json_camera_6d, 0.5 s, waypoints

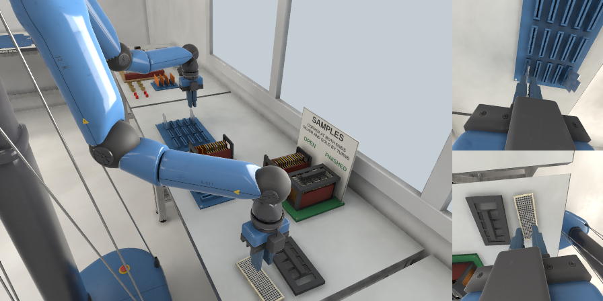R 82 254 709, -2 84 54, -86 27 -44, 20. L -152 -209 1371, -1 84 54, -91 22 -36, 9. Base. Camera 1478, 2 -84 -54
{"right": {"position": [0.082, 0.254, 0.709], "rotation": [0.515, 0.473, -0.715, -0.857, 0.268, -0.440], "gripper": 0.020}, "left": {"position": [-0.152, -0.209, 1.371], "rotation": [0.421, 0.492, -0.762, -0.907, 0.216, -0.361], "gripper": 0.009}, "base": [0.000, 0.000, 0.000]}

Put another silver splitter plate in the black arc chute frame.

{"right": {"position": [0.082, 0.254, 0.708], "rotation": [0.515, 0.473, -0.715, -0.857, 0.268, -0.441], "gripper": 0.020}, "left": {"position": [-0.156, -0.192, 1.390], "rotation": [0.423, 0.497, -0.757, -0.906, 0.215, -0.366], "gripper": 0.009}, "base": [0.000, 0.000, 0.000]}
